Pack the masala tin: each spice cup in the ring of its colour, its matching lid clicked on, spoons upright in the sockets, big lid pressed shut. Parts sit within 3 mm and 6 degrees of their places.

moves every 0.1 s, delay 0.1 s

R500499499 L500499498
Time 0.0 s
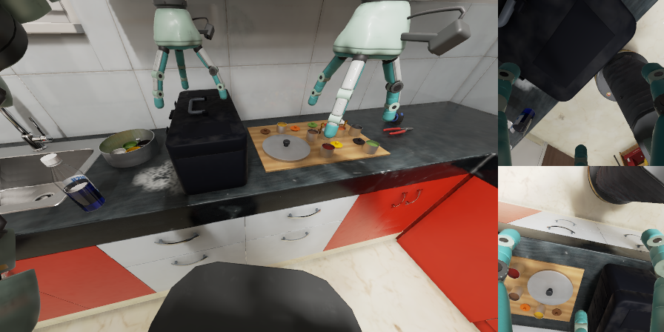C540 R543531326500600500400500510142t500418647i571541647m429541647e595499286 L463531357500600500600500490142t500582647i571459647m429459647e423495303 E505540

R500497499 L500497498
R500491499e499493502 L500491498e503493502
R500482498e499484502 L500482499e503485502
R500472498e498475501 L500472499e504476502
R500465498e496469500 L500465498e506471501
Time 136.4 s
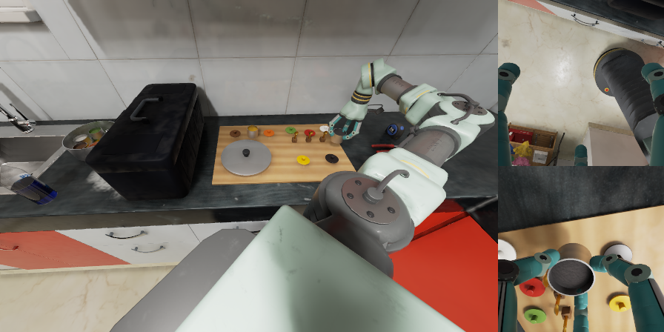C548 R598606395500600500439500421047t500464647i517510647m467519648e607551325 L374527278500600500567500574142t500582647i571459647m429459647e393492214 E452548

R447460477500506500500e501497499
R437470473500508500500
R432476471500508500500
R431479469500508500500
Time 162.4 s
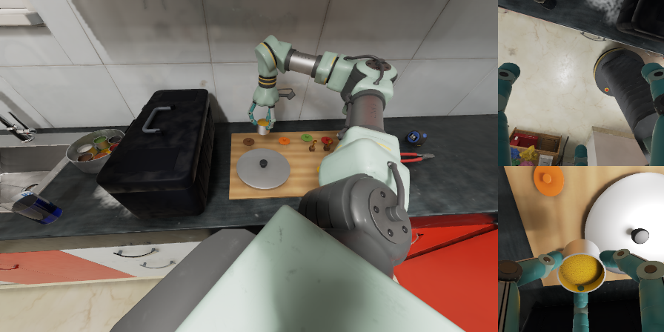C548 R511595392500600501446501416048t500469646i528516646m471516646e572542355 L374527278500600500567500574142t500582647i571459647m429459647e394492214 E452548

R461479439499491500500
R461479439499491500500
R462479439499491500500
R462478439499491500500e472482508
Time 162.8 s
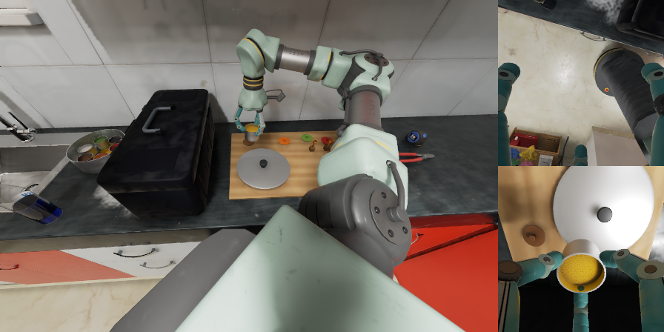C548 R499589373500600501455501411048t500469646i528516646m471516646e567539356 L374527278500600500567500574142t500582647i571459647m429459647e394492214 E452548

R463476439499491500500e467479508
R463472441500490500500e463475507
R465466443500491500500
R467460446500491500500
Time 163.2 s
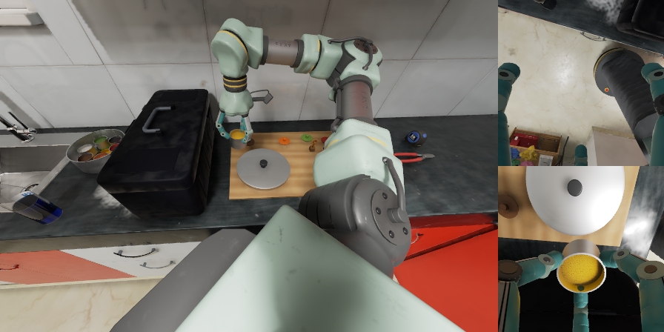C548 R488581356500600501464501407048t500469646i528516646m471516646e557532359 L374527278500600500567500574142t500582647i571459647m429459647e394492214 E452548

R469455450499492500500
R472452454499492500500
R477457462499493500500
R483465471500494500500 L501499498
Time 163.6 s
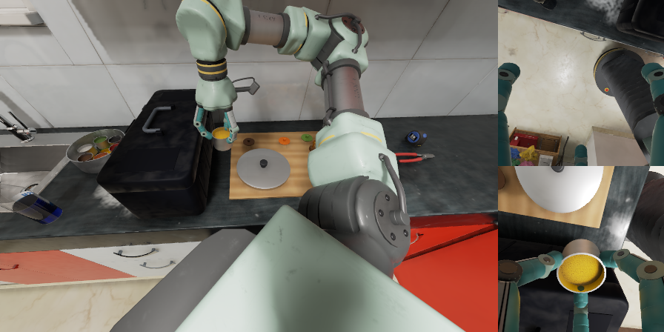C548 R479568341500600500472500404048t500469646i528516646m471516646e545522358 L375527278500600500567500574142t500582647i571459647m429459647e394492214 E452548

R490477481
hold
hold
Ri480487491
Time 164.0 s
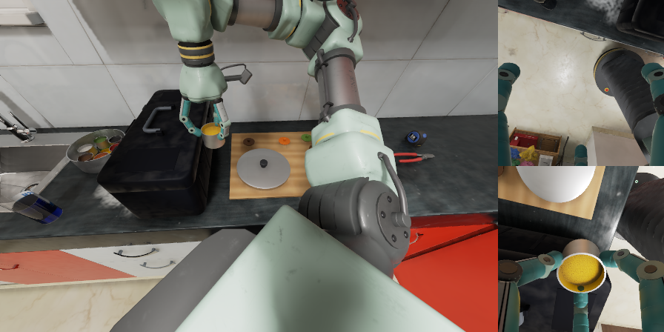C548 R476562337500600500475501403048t500469646i528516646m471516646e541518358 L375527278500600500567500574142t500582647i571459647m429459647e394492214 E452548

hold
hold
B501501500
B505505500
B511510500
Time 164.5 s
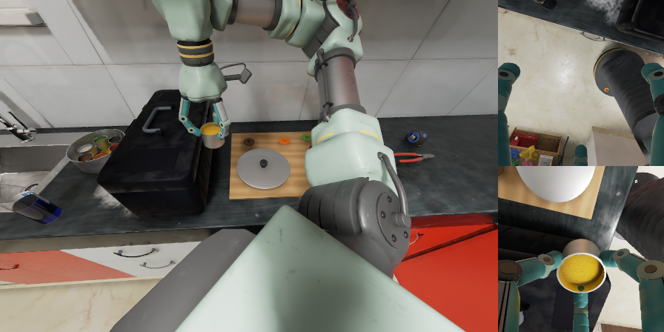C548 R476562337500600500475500403048t500469646i528516646m471516646e540518357 L375527278500600500567500574142t500582647i571459647m429459647e393492214 E452548

B517516500
B522522500
B528527500
B533531500
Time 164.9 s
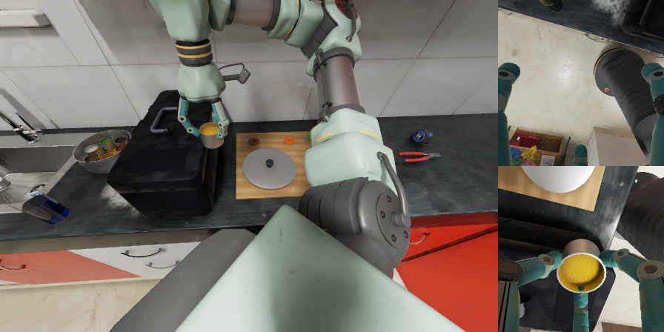C548 R475562337500600500475500403048t500469646i528516646m471516646e537518357 L374527278500600500567500574142t500582647i571459647m429459647e391492214 E452548

B537535500
B540539500
B544543501
B547546501
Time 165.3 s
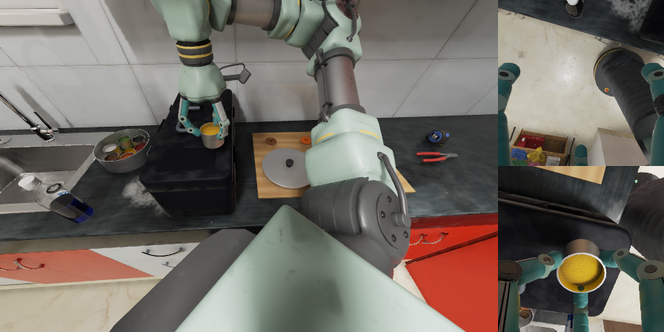C548 R475562337500600500475500403048t500469646i528516646m471516646e537518357 L374527278500600500567500574142t500582647i571459647m429459647e390492214 E452548

B550548500
B551549500
B552550500
B553551500
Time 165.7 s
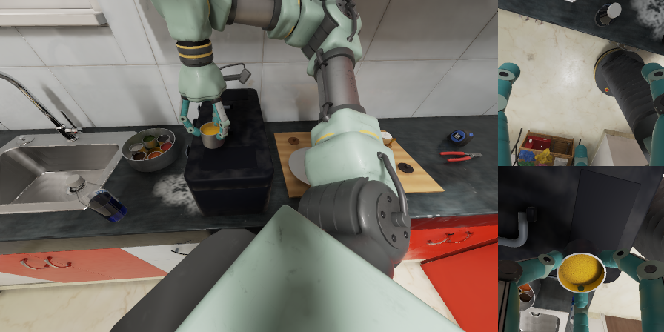C548 R476562337500600500475500403048t500469646i528516646m471516646e537518357 L374527278500600500567500574142t500582647i571459647m429459647e390492214 E452548

B553551500
B551550501
B549548501
B548546500
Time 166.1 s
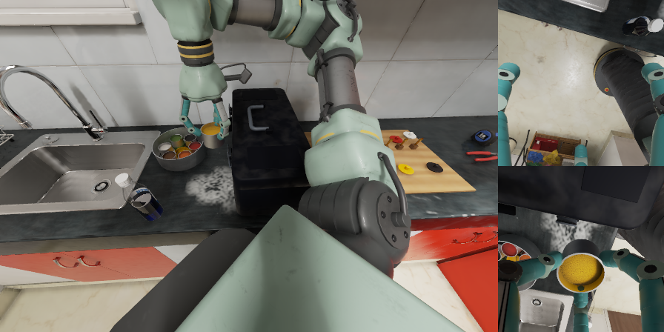C548 R476562337500600500475500403048t500469646i528516646m471516646e538518357 L375527278500600500567500574142t500582647i571459647m429459647e391492214 E452548

B545543500
B541540500
B537536500
B533532500
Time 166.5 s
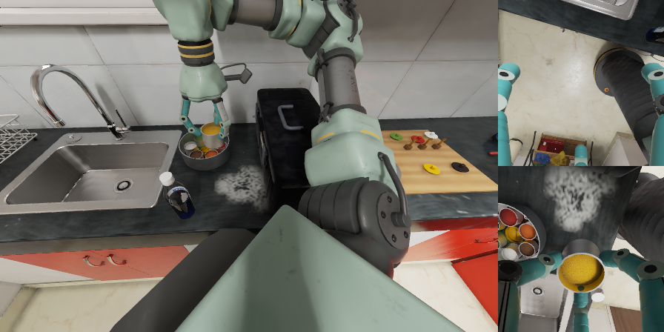C548 R476562337501600500475500403048t500469646i528516646m471516646e540518357 L375527278500600500567500574142t500582647i571459647m429459647e393492214 E452548

B529527500
B523522500
B518517500
B512511500
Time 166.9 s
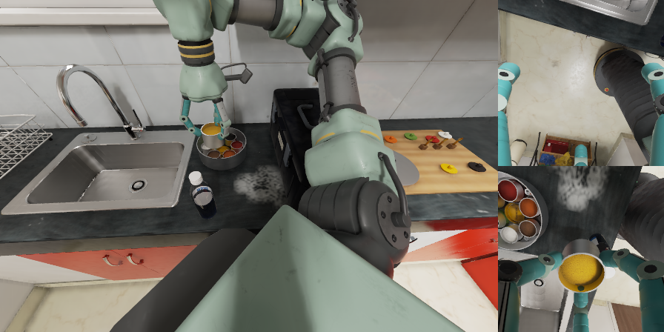C548 R476562337501600500475500403048t500469646i528516646m471516646e542518357 L375527278500600500567500574142t500582647i571459647m429459647e394492214 E452548

B506506500
R503499500
hold
hold
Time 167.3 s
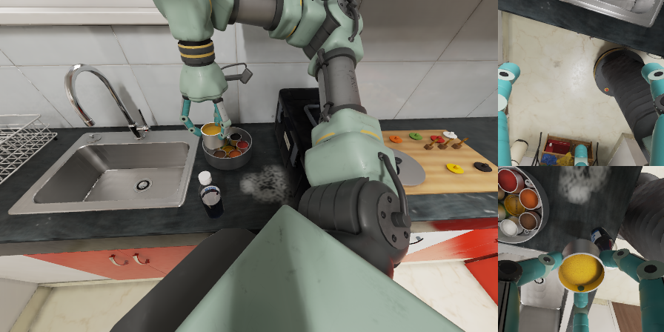C548 R476562337500600500475500403048t500469646i528516646m471516646e542518357 L375527278500600500567500574142t500582647i571459647m429459647e395492214 E452548

hold
hold
hold
hold
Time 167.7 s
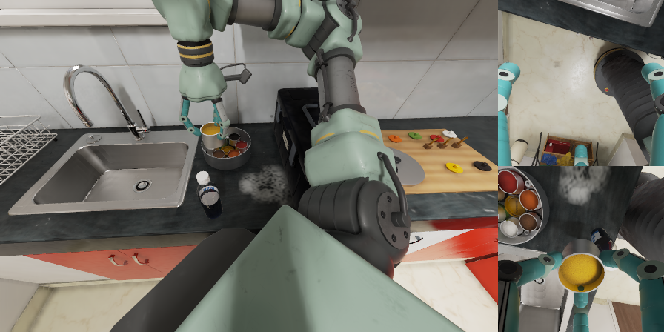C548 R476562337500600500475500403048t500469646i528516646m471516646e541518357 L374527278500600500567500574142t500582647i571459647m429459647e394492214 E452548

hold
hold
hold
hold
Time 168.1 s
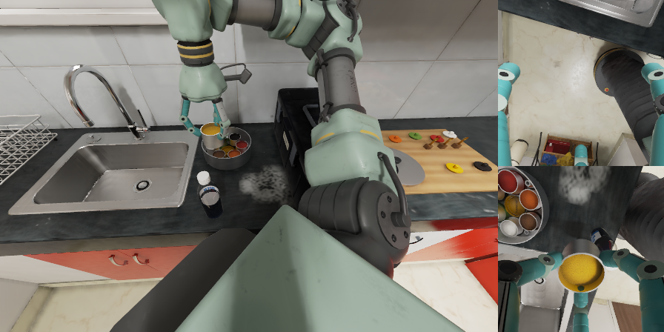C548 R476562337500600500475500403048t500469646i528516646m471516646e541518357 L375527278500600500567500574142t500582647i571459647m429459647e394492214 E452548

R500500500
R500510506500498500500
R500523515500496500500
R500538527500494500500
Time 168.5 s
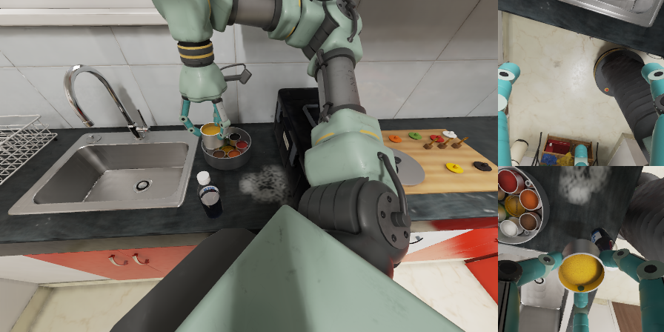C548 R476564338500600500476500403048t500469646i528516646m471516646e542520358 L375527278500600500567500574142t500582647i571459647m429459647e394492214 E452548

R500548538500493500500
R500551547500492500500
R500550553500491500500
R500544559501490501500
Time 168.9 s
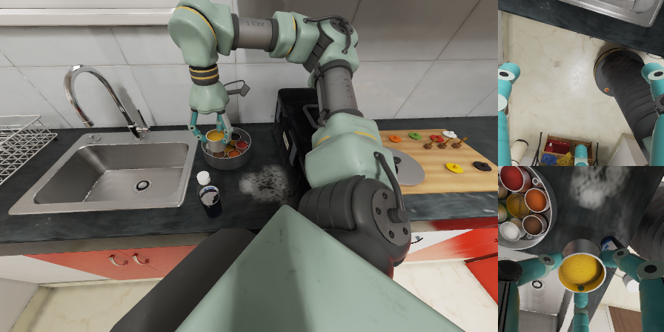C548 R475578350500600500483500401048t500469646i528516646m471516646e545528361 L375527278500600500567500574142t500582647i571459647m429459647e394492214 E452548

R500539563501490501500
R500534566501490500500
R499532568501490500500
R499531568501490500500
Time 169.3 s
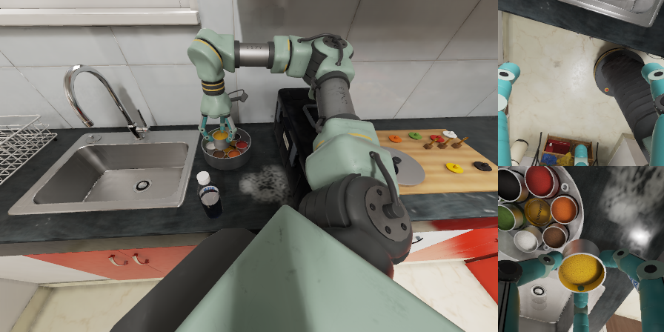C548 R475591370500600499494499400048t500469646i528516646m471516646e545534362 L375527278500600500567500574142t500582647i571459647m429459647e394492214 E452548

R499530566501491500500
R499530552501493500500
R499527535
R500519517
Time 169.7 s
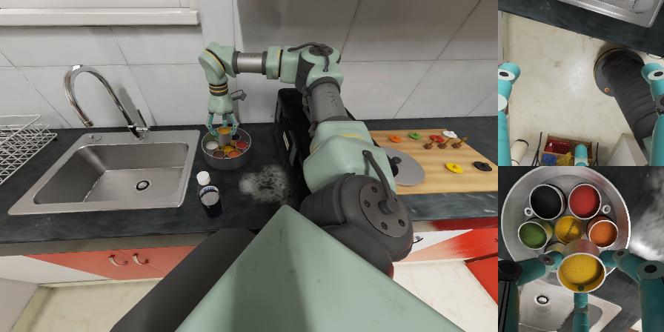C548 R475601389501600499503499400048t500469646i528516646m471516646e540539363 L375527278500600500567500574142t500582647i571459647m429459647e394492214 E452548

R500510507501499501500
R500502501
hold
R500498498501500500500
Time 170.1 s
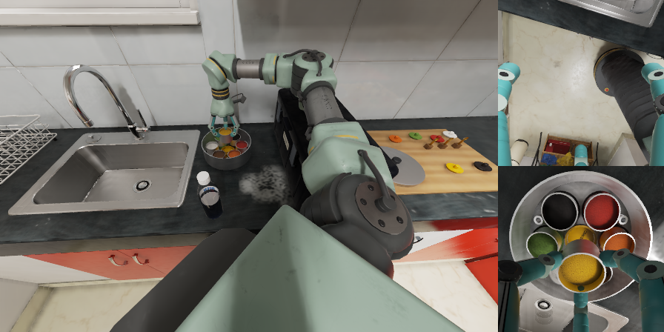C548 R475605392500600500505500400048t500469646i528516646m471516646e539541363 L375527278500600500567500574142t500582647i571459647m429459647e394492214 E452548

hold
hold
R500509498
R500520499
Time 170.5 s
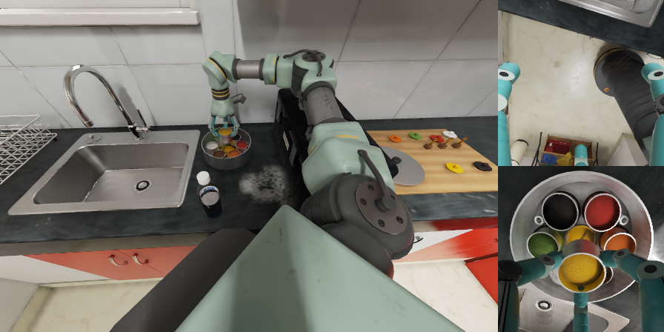C548 R475605392500600500505500400048t500469646i528516646m471516646e539541363 L375527278500600500567500574142t500582647i571459647m429459647e394492214 E452548

R500533499
R500538499
R500536498
R500529498
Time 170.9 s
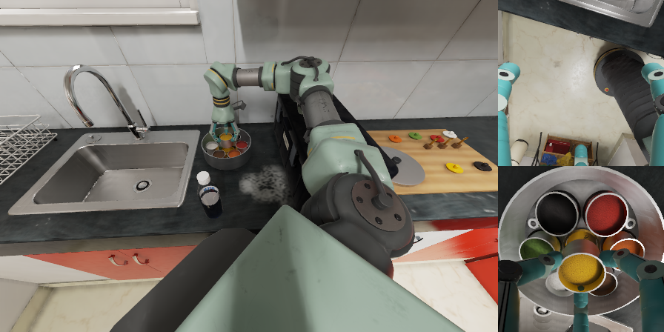C548 R475615393500600500505500400048t500469646i528516646m471516646e539546364 L375527278500600500567500574142t500582647i571459647m429459647e394492214 E452548

R500522498
R500516498
R500510498
hold
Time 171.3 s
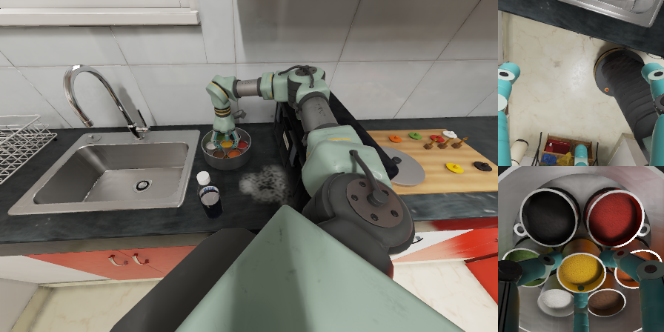C548 R474623392500600500505500400048t500469646i528516646m471516646e538550364 L375527278500600500567500574142t500582647i571459647m429459647e394492214 E452548

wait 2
R501499499t500512496i484490493m516491494
Rt500504499i494497499m505497499
Rt500499500i501500500m499500500
Rt500498500i502501500m498501500
Rt500497500i503501500m498502500
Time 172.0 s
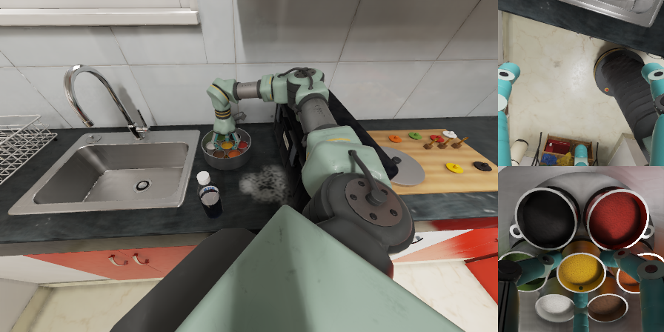C548 R475624393500600500505500400052t500467646i530517647m470517647e538550364 L375527278500600500567500574142t500582647i571459647m429459647e394492214 E452548

Rt500497500i503502500m498502500
Rm498501500
Ri502501500
R500498498
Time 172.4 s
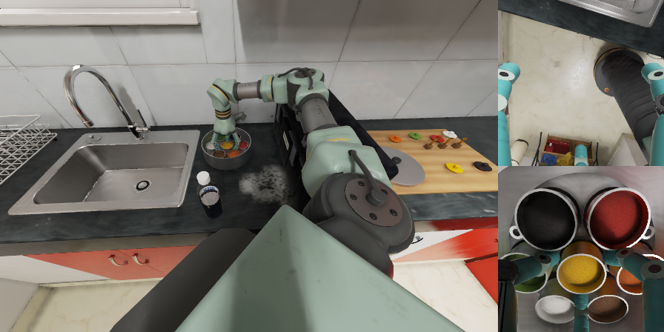C548 R475624393500600500505500400058t500464646i532519647m467519647e538550364 L375527278500600500567500574142t500582647i571459647m429459647e394492214 E452548

hold
hold
R500484498
R500469497e499482499
R500450492t500499500
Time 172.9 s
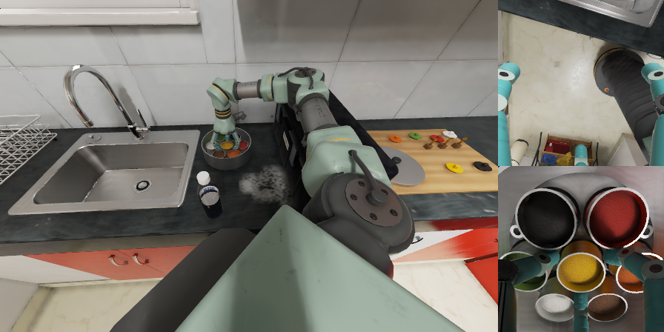C548 R475621392500600500505500400058t500464646i533519647m467519647e539548364 L375527278500600500567500574142t500582647i571459647m429459647e394492214 E452548

R501440483
R501442467t500499500
R503449451
R503457439
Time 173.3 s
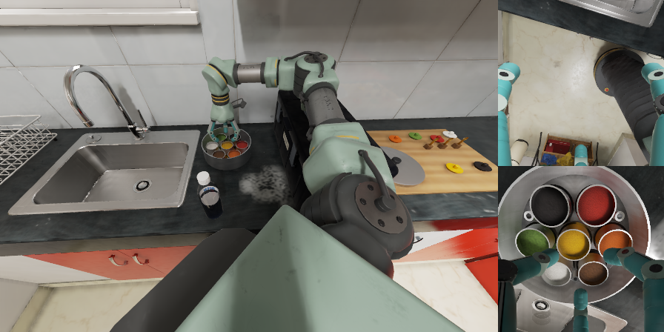C548 R475604385500600501505501400059t500463646i533519647m467519647e542539363 L375527278500600500567500574142t500582647i571459647m429459647e394492214 E452548

R503461433
R503463431
R503463430
R503460431
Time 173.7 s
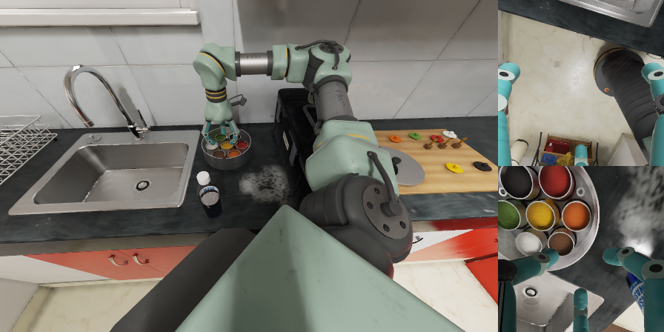C548 R475593365500600501505501400059t500463646i533519647m467519647e546534362 L375527278500600500567500574142t500582647i571459647m429459647e394492214 E452548

R503457434
R503452438
R502450443
R502454452
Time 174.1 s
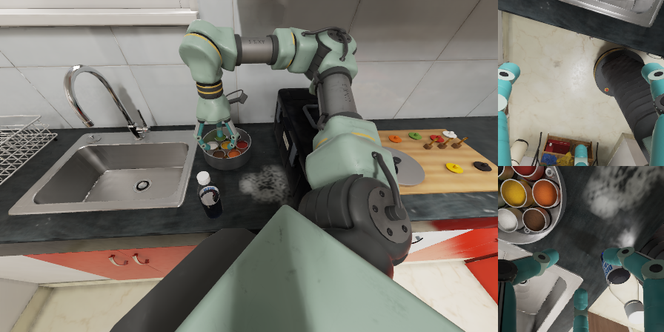C548 R476579345500600501505501400059t500463646i533519647m467519647e545527360 L375527278500600500567500574142t500582647i571459647m429459647e394492214 E452548

R502463463
R502476476
hold
hold
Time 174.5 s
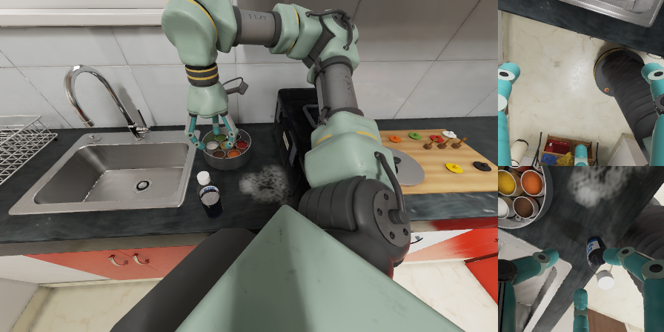C548 R477570336500600501505501400059t500463646i533519647m467519647e542522359 L375527278500600500567500574142t500582647i571459647m429459647e394492214 E452548

hold
hold
hold
hold
B498498500
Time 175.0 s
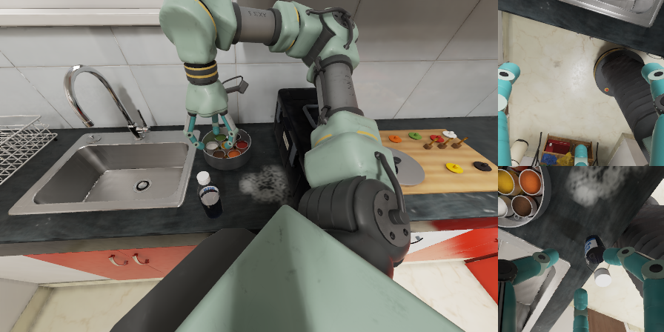C548 R477570336500600500505500400059t500463646i533519647m467519647e542522359 L375527278500600500567500574142t500582647i571459647m429459647e394492214 E452548

B493494500
B487490500
R504498499 B482486500
B478482500
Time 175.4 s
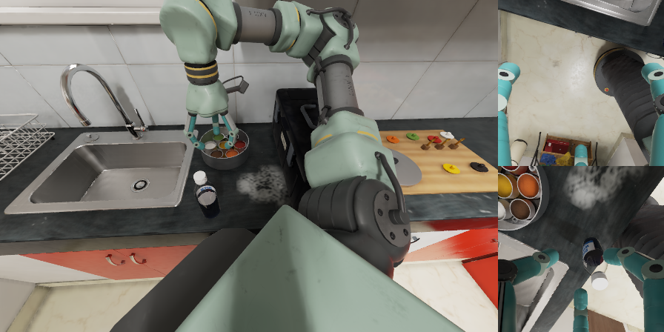C548 R477570336500600500505500400059t500463646i533519647m467519647e544522359 L375528278500600500567500574142t500582647i571459647m429459647e396492213 E452548

B473479500
B468475500
B464471501
B461468501
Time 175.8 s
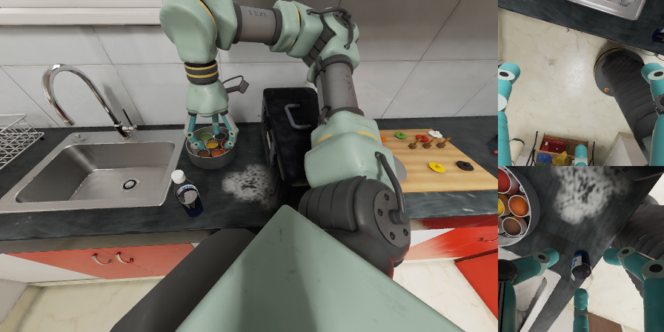C548 R477569336500600500505500400059t500463646i533519647m467519647e543522359 L375527278500600500567500574142t500582647i571459647m429459647e395492214 E452548

B457466500
B453463500
B450460500
B448458500
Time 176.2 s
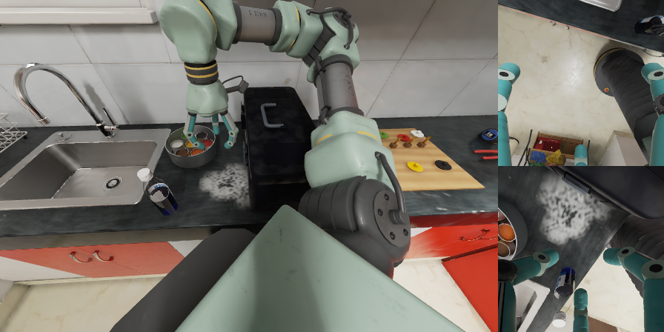C548 R477570336500600500505500400059t500463646i533519647m467519647e543522359 L375527278500600500567500574142t500582647i571459647m429459647e395492214 E452548

B446457500
B444455501
B442454501
B441453501
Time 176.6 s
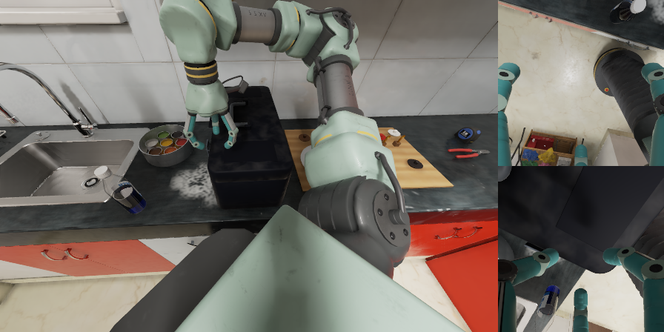C548 R477570336500600500505500400059t500463646i533519647m467519647e542522359 L375527278500600500567500574142t500582647i571459647m429459647e395492214 E452548

B441453500
B442453500
B442454500
B443455501
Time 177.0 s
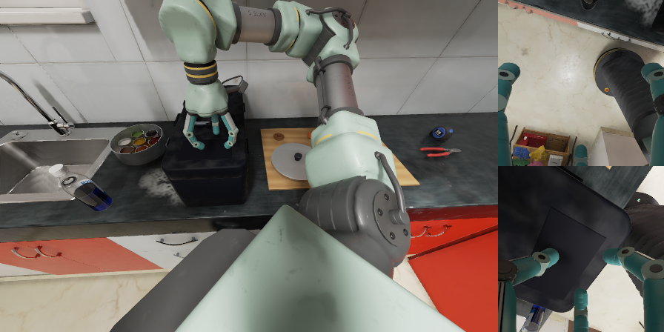C548 R477570336500600500505500400059t500463646i533519647m467519647e542522359 L375527278500600500567500574142t500582647i571459647m429459647e394492214 E452548

B445456501
B447458500
B449460500
B452461500
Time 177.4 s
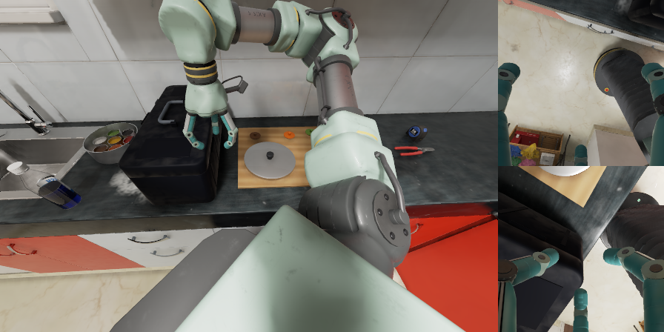C548 R476570336500600500505500400059t500463646i533519647m467519647e541522359 L374527278500600500567500574142t500582647i571459647m429459647e394492214 E452548

B455464500
B458467500
B462470501
B467473501
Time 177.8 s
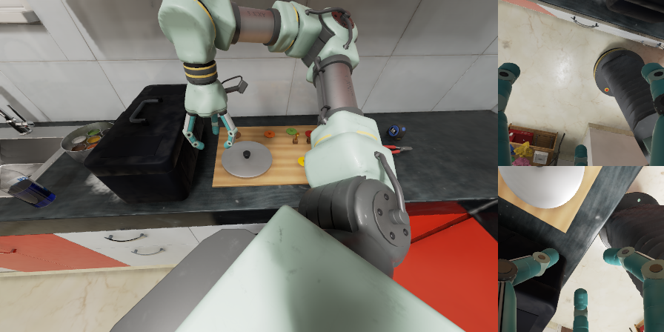C548 R476570336500600500505500400059t500463646i533519647m467519647e541522359 L374527278500600500567500574142t500582647i571459647m429459647e393492214 E452548

B471477500
B476480500
B480484500
B485488500
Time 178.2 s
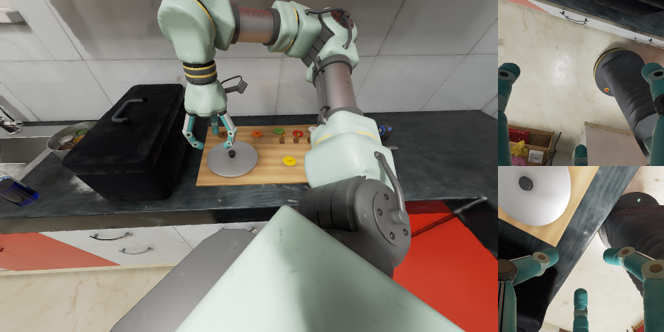C548 R476570336500600500505500400059t500463646i533519647m467519647e541522359 L374527278500600500567500574142t500582647i571459647m429459647e393492214 E452548

B490493500
hold
hold
hold
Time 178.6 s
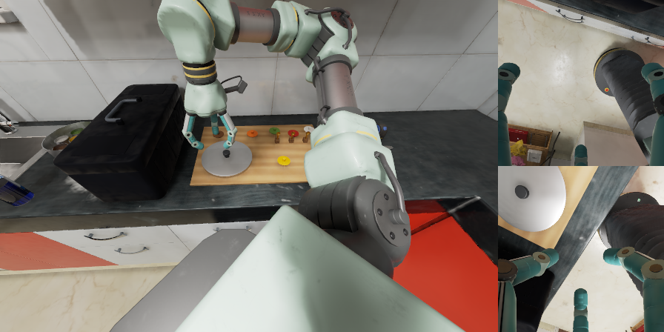C548 R476570336500600500505500400059t500463646i533519647m467519647e541522359 L374527278500600500567500574142t500582647i571459647m429459647e393492214 E452548

hold
hold
hold
hold
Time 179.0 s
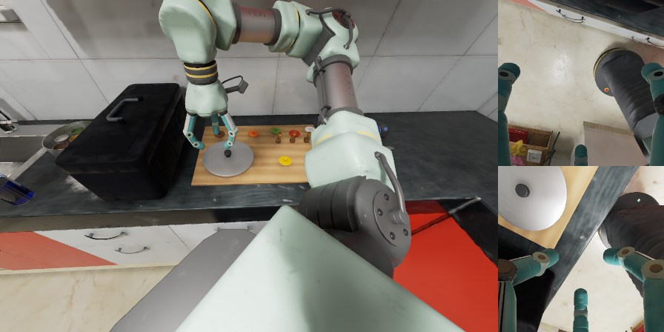C548 R477570336500600500505500400059t500463646i533519647m467519647e542522359 L375527278500600500567500574142t500582647i571459647m429459647e394492214 E452548

hold
hold
hold
hold
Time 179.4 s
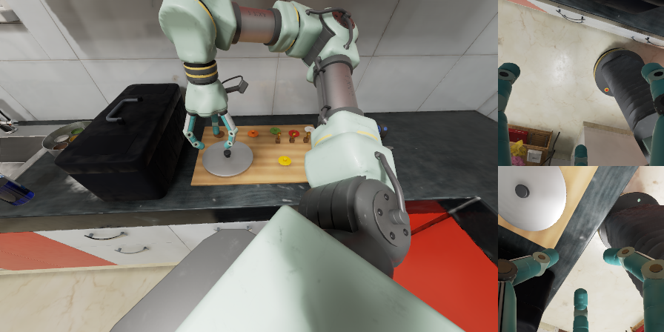C548 R477570336500600500505500400059t500463646i533519647m467519647e542522359 L375527278500600500567500574142t500582647i571459647m429459647e394492214 E452548

hold
R510504504t500502500i498499500m502499500
R521511511t500511500i490495500m510495500
R535520521t500512500i489494500m510494500
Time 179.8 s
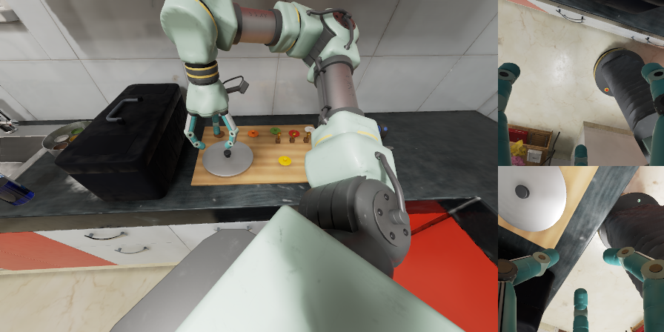C548 R479571338500600500505500400053t500466646i530517647m470517647e545523359 L375527278500600500567500574142t500582647i571459647m429459647e394492214 E452548

R545526527t500512500i489494500m511494500
R551530531t500502499i497498499m503498499
R554531532t500507497i491494496m510495496
R555532532t500501500i498499500m501499500
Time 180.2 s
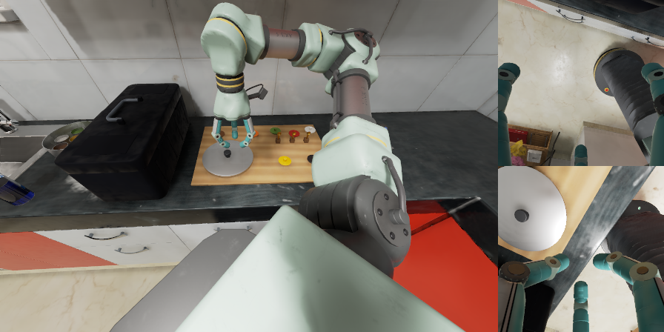C548 R493580347500600500505500400031t500476645i520512646m479512645e562533357 L375527278500600500567500574142t500582647i571459647m429459647e394492214 E452548

R555532532t500507498i492495497m508496497
R554532532t500510496i487493494m512493494
R554532532t500499501i500500501m500500501
R555532533t500501500i497498499m503498499
